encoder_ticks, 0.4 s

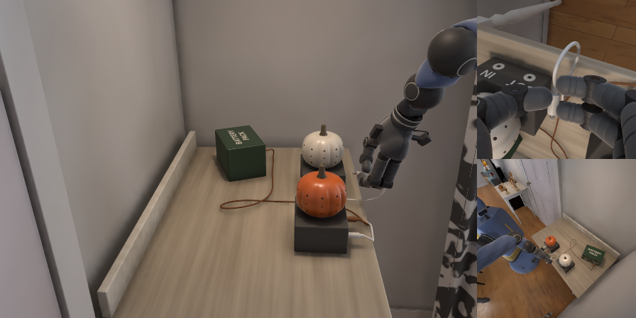R joints 137 40 -118 129 -64 4 25, 691 -149 80, 44 9 -89, -81 48 -35, 3, tips 0 -16 159, 15 9 160, -15 11 160. Torso joints 338. Base. Camera -25 560 586, 81 -42 -42, -47 -88 -4
3606,2501,703,3516,1319,2088,2331,3,0,-16,159,15,9,160,-15,11,160,338,0,0,2048

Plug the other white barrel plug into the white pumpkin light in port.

3550,2498,653,3335,1279,2257,2176,0,0,-9,155,15,4,157,-15,5,157,339,0,0,2048
